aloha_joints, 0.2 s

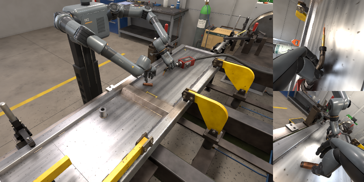R joints 87 30 -116 58 -10 46 84, 594 45 153, -2 6 -100, -11 99 6, 35, tips 17 21 124, 26 72 125, 6 72 125, -13 40 66. L joints 53 74 -70 93 -135 43 -160, 605 332 117, 13 45 -88, -92 40 7, 3, tips 17 -35 123, 24 -52 124, 6 -57 125, -14 -59 121. Torso joints 852. Camera 1117 -732 787, -49 60 -63, 77 64 1
[0.920, 1.298, -1.229, 1.624, -2.353, 0.746, -2.791, 0.03, 0.017, -0.035, 0.123, 0.024, -0.052, 0.124, 0.006, -0.057, 0.125, -0.014, -0.059, 0.121, 1.518, 0.522, -2.031, 1.020, -0.175, 0.799, 1.475, 0.37, 0.017, 0.021, 0.124, 0.026, 0.072, 0.125, 0.006, 0.072, 0.125, -0.013, 0.040, 0.066, 0.852]

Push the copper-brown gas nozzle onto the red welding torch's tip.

[0.921, 1.300, -1.227, 1.631, -2.359, 0.756, -2.780, 0.00, 0.018, -0.052, 0.117, 0.024, -0.050, 0.123, 0.006, -0.046, 0.119, -0.013, -0.053, 0.119, 1.496, 0.623, -1.992, 1.184, -0.155, 0.604, 1.570, 0.37, 0.017, 0.021, 0.124, 0.026, 0.072, 0.125, 0.006, 0.072, 0.125, -0.013, 0.040, 0.066, 0.853]
